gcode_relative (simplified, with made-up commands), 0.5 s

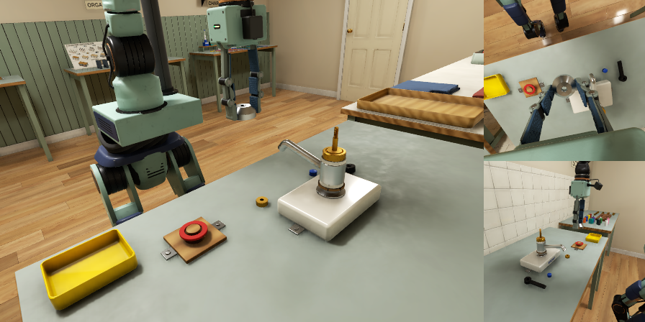R 423 65 218, 1 1 -100, 0 100 1, 53. Base. Camera 862 -307 374, -70 57 -44, 65 75 -6

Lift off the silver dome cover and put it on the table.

G91 G1 X-25.5 Y-14.6 Z-109.9 A0.0 B0.0 C0.0 S44.9
